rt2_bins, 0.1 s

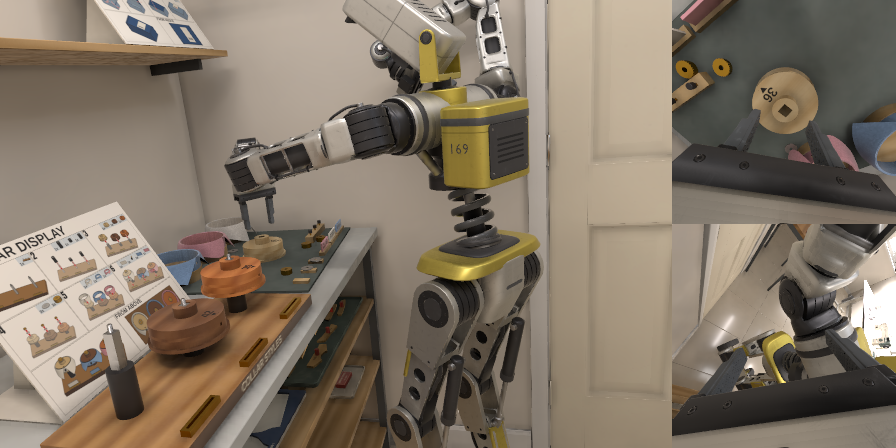R 176 -161 393, -72 -24 -64, -69 19 70, 110. L 556 210 109, 0 0 -100, 9 100 0, 64. Base. Camera -732 933 467, 76 -59 -26, -63 -77 -11

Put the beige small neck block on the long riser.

0 128 128 128 128 128 128 0 127 129 122 128 128 128 106 128 128 128
